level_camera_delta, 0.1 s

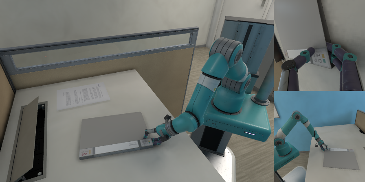R 55 635 538, -66 72 21, 73 68 -8, 15, tips 0 -16 122, 10 15 123, -10 13 123. Camera 657, 1 57 82, 100 -1 0

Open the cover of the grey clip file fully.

R499500498514486498502t500500500i500500500m500503501
